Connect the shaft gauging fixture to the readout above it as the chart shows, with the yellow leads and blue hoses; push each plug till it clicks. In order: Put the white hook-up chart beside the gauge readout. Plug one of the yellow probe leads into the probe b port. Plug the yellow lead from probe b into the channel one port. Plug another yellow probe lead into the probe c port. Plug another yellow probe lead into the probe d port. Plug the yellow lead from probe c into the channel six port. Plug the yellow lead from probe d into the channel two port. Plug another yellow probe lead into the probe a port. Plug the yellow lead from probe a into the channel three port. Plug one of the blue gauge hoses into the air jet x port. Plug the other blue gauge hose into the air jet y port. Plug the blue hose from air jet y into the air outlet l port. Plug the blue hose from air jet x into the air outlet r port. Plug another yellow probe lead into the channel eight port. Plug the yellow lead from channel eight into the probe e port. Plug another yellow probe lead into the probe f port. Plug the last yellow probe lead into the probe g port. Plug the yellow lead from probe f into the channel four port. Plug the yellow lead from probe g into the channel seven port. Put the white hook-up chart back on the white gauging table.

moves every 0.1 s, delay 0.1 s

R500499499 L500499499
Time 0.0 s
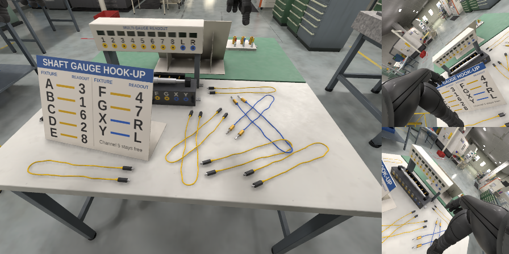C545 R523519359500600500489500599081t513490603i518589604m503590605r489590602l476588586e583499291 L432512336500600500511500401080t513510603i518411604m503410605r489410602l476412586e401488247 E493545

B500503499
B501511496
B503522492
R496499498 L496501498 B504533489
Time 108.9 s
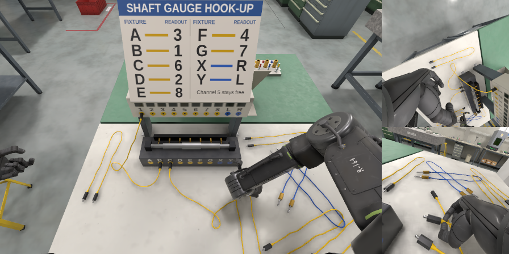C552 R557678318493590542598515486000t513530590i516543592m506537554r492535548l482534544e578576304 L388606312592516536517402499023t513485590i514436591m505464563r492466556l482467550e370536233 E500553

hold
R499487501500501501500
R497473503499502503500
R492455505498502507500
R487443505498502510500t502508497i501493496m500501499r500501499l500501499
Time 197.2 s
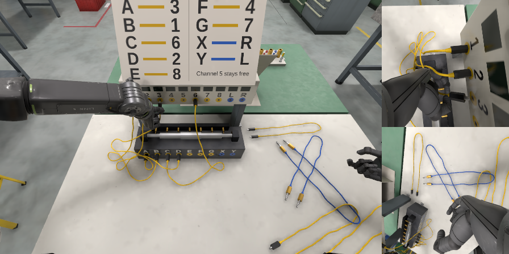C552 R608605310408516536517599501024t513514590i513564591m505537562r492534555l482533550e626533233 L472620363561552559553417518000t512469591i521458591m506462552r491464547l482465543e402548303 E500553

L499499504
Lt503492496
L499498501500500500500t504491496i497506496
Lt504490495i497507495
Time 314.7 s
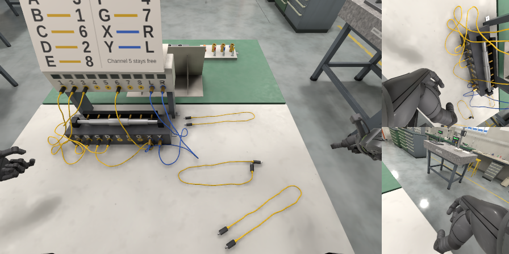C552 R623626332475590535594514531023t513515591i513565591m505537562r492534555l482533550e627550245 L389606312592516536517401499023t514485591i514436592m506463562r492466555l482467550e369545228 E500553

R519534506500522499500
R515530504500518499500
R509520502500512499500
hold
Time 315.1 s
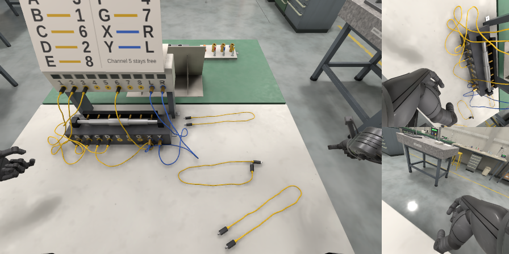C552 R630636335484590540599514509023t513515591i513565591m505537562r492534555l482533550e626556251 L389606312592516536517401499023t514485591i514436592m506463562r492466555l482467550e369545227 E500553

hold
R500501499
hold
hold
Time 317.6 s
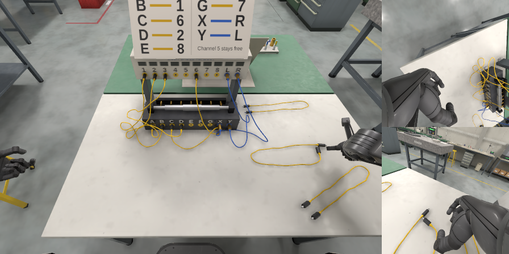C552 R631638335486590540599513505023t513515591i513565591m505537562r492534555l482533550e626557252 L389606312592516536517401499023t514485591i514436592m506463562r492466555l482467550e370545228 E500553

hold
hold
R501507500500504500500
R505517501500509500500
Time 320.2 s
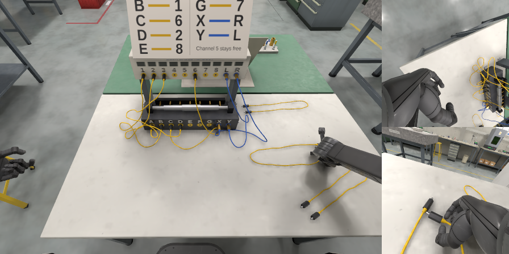C552 R634666343495590543598514483007t515524591i516549591m505537562r492534555l482533550e615577270 L389606312592516536517401499023t514485591i514436592m506463562r492466555l482467550e370545228 E500553

Rt500503500i500496501
Rt499504500i500496501
Rt500504499i500496500
Rt500500499i500501500
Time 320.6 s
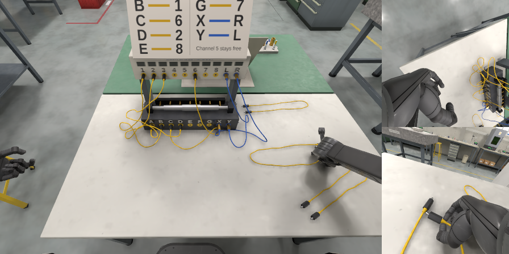C552 R634666343495590543598514483001t514527591i516544591m505537562r492534555l482533550e615577270 L389606312592516536517401499023t514485591i514436592m506463562r492466555l482467550e370545228 E500553

R499500500t501506497i501495498m500500499r500500499l501500499
R499494499t501511494i502491495m500500497r500500497l500500498
R500486499t502515493i503488493l501500498
R501479499t501510495i502492495m500500497l501500498
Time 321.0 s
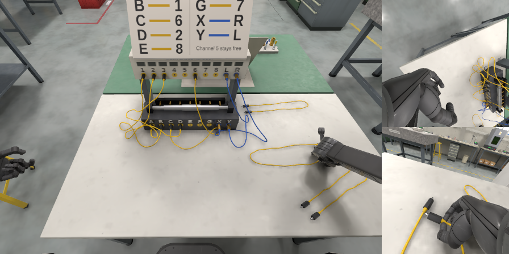C552 R634665343495590543598514483000t514529590i516543591m505537560r492534554l482533549e615576269 L389606312592516536517401499023t514485591i514436592m506463562r492466555l482467550e369545227 E500553

R500477499t501506498i501495498m500500497r500500498l501500498
R500483499r500500498
R500490499m500500497r500500498l500500498
Rt501507497i501494497r500500498l500500498
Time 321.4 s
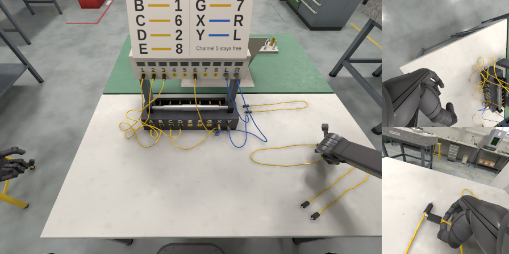C552 R634659343495590543598514483000t514529591i516543591m505537557r492534551l483533547e617573267 L389606312592516536517401499023t514485591i514436592m506463562r492466555l482467550e369545227 E500553

hold
Rm500500498r500500498l500500498
hold
hold
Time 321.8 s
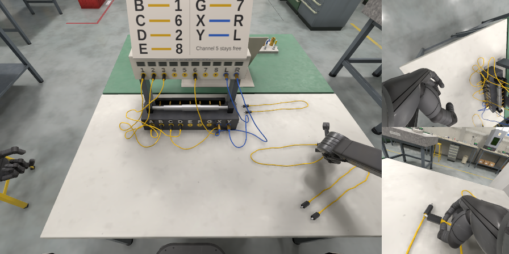C552 R634659343495590543597514483000t514529591i516543592m505537554r492534549l482533544e617573267 L389606312592516536517401499023t514485591i514436592m506463562r492466555l482467550e369545227 E500553

R500487499m500501498r500501499l500501499
R499473500500500501500
R495456501501500503500
R491444502502499506500t501508496i501493496r499501499l500501499
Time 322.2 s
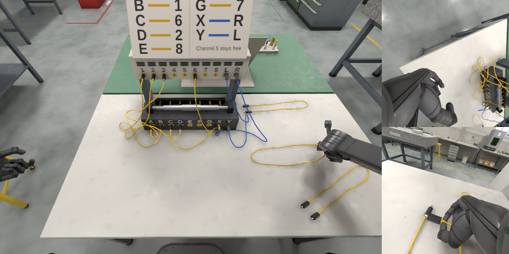C552 R633652343494590543597515482000t514529591i516543592m505538553r492535548l482534543e619570265 L389606312592516536517401499023t514485591i514436592m506463562r492466555l482467550e369545227 E500553

R483436503502499509500t501510495i501492495
R476434505502498512500t501511495i501490494
R468435507502498513500t502512494i499490493r500501499
R462438510502497514500t503513493i500489492
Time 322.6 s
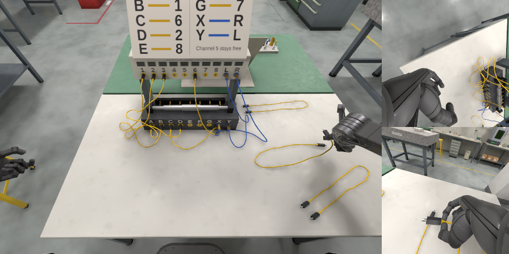C552 R626633345485588545595525484000t513530590i517543591m505538553r491536547l482535542e623561260 L389606312592516536517401499023t514485591i514436592m506463562r492466555l482467550e369545228 E500553

R456442511502497514500t504515492i502487491
R452445512502497514500
R447450513502497514500t503514492
R444454515502497514500e496495515
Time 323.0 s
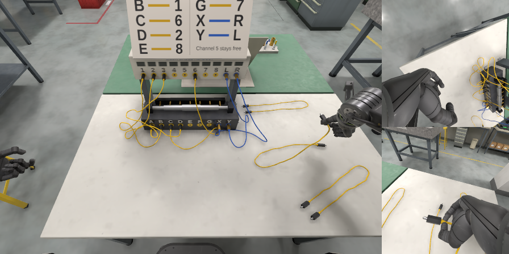C552 R612615349471583547591539487000t513530590i516542591m505538553r491536547l482535542e624557260 L389606312592516536517401499023t514485591i514436592m506463562r492466555l482467550e369545228 E500553

R440459516502498514500e493496522
R438463517502498514500e491492527
R435469518502498514500e489491530
R434473519502497514500e487485533
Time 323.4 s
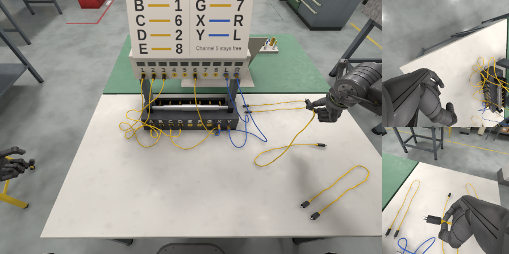C552 R592603355458577548585552490000t513530590i516542591m505538552r491536547l482535542e622555267 L389606312592516536517401499023t514485591i514436592m506463562r492466555l482467550e369545227 E500553

R433479520502497515500e485484534
R433483520502497515500e482483536
R433489521502497515500e479487537
R432494522502497515500
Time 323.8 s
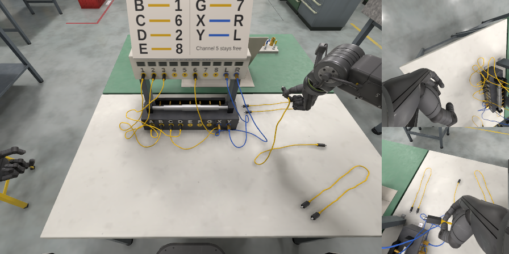C552 R571597361446569548576565493000t513530590i516542591m505538552r491536547l482535542e617550278 L389605312592516536517401499023t514485591i514436592m506463562r492466555l482467550e370545227 E500553

R432501524502498515500
R433506525502498516500
R434513527502498516500
R436518528502497517500
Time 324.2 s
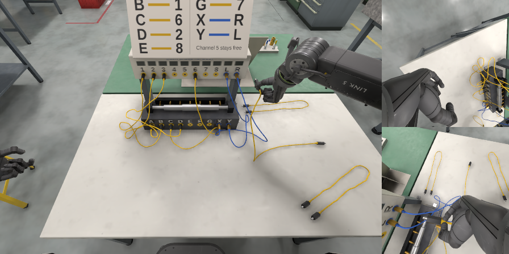C552 R549598370434558548565576496000t513530590i516542591m505538552r491536547l482535542e608551290 L389605312592516536517401499023t514485591i514436592m506463562r492466555l482467550e370545227 E500553

R439525531502497517500
R444530534502497518500
R452535539502497519500
R461537542502497519500
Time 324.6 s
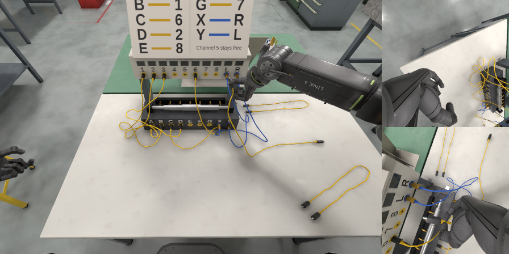C552 R530606380423544545549587499000t513530590i516542591m505538552r491536547l482535542e596559300 L389605312592516536517401499023t514485591i514436592m506463562r492466555l482467550e370545227 E500553

R474533542502498515500
R486526537
R496517525501501505500
R500509513501501502500
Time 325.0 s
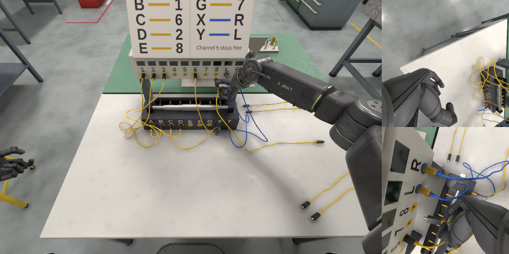C552 R523614393417533544538593501000t513530590i516542591m505538552r491536547l482535542e583567305 L389605311592516536517401499023t514485591i514436592m506463562r492466555l482467550e370545226 E500553

hold
Rt503513494i502489493
Rt503508496i502493496
Rt502507497i501494497
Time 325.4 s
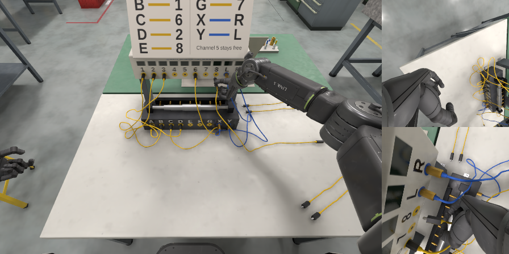C552 R523615394417533545537593501000t513530591i516543591m505538552r491536547l482535542e582567306 L389605311592516536517401499023t514485591i514436592m506463562r492466555l482467550e370545227 E500553

hold
hold
hold
hold
hold
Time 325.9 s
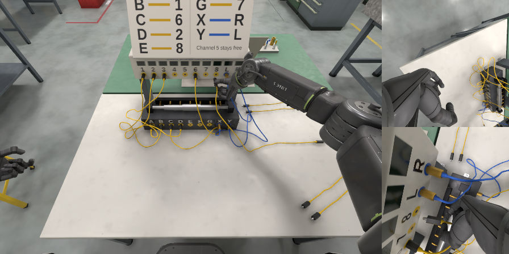C552 R523615394417533545537593501000t513529591i516543592m505538552r491536547l482535542e582568306 L389605311592516536517401499023t514485591i514436592m506463562r492466555l482467550e370545227 E500553

R502499498
hold
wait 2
R503499502
R505499505
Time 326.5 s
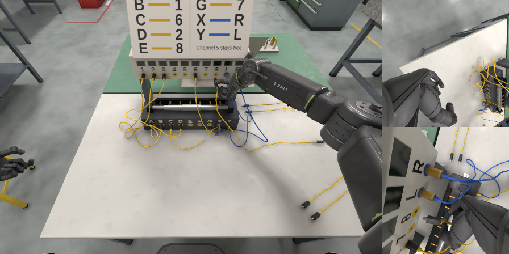C552 R523615394417533545537593501000t513529591i516543592m505538552r491536547l482535542e582567306 L389605311592516536517401499023t514485591i514436592m506463562r492466555l482467550e370545227 E500553

R506499508
R505499509
R504499511
R502499511t503509496i502492495
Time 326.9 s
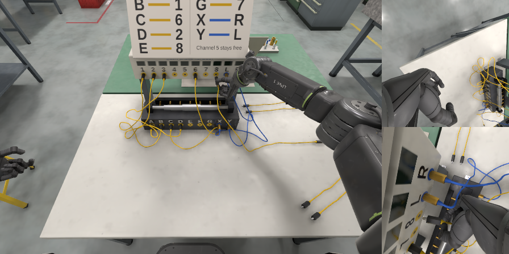C552 R525615397417533545537593501000t513529591i516543592m505538552r491536547l482535542e579568307 L389605311592516536517401499023t514485591i514436592m506463562r492466555l482467550e370545227 E500553

Rt503511495i502491494
Rt503512494i502490493
R501498501t503513493i502489492
Rt504514492i503488491
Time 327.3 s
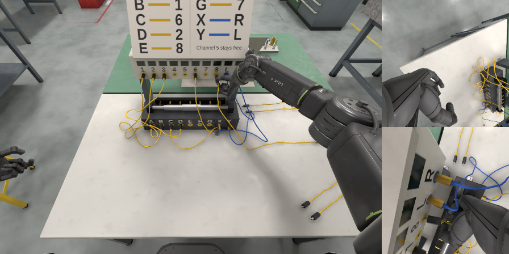C552 R525615399417532545537593501000t513530591i516543591m505538552r491536547l482535542e577568308 L389605311592516536517401499023t514485591i514436592m506463562r492466555l482467550e370545227 E500553

Rt504515492i503487491
hold
hold
hold
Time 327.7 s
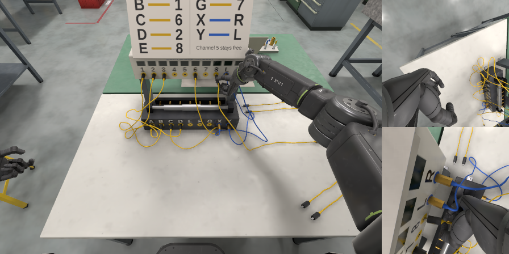C552 R525615399417533545537593501000t513530590i516542591m505538552r491536547l482535542e576567308 L389605312592516536517401499023t514485591i514436592m506463562r492466555l482467550e370545227 E500553

R500497500
R499495500
R498493500
R498492500
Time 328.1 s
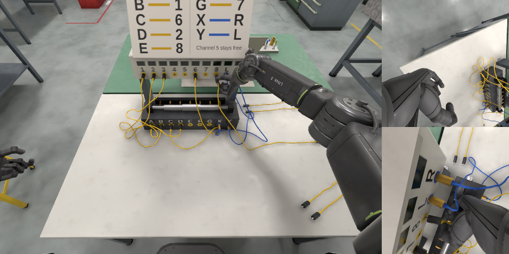C552 R524614399417533545537593501000t513530590i516543591m505538552r491536547l482535542e576567308 L389605312592516536517401499023t514485591i514436592m506463562r492466555l482467550e370545227 E500553

R498492501
R499494505
R499495508
R500496510
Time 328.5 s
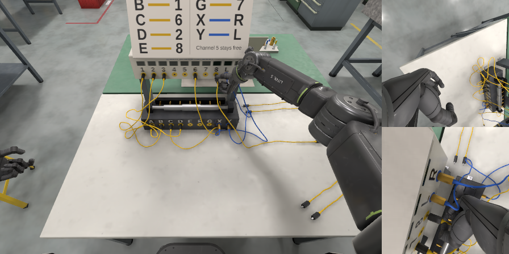C552 R524613400417533545537593501000t513530590i516543591m505538552r491536547l482535542e575567309 L389605312592516536517401499023t514485591i514436592m506463562r492466555l482467550e370545227 E500553

R499497510
hold
R500498507
hold
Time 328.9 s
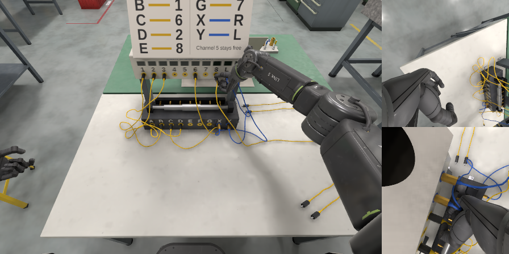C552 R524613402417533545537593501000t513530590i516543591m505538552r491536547l482535542e572566311 L389605312592516536517401499023t514485591i514436592m506463562r492466555l482467550e370545228 E500553

hold
R501498506
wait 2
R501498499t503512494i502489493m500500501r500500501l500500501
R501498491t502502498i500502498m500500503r500500503
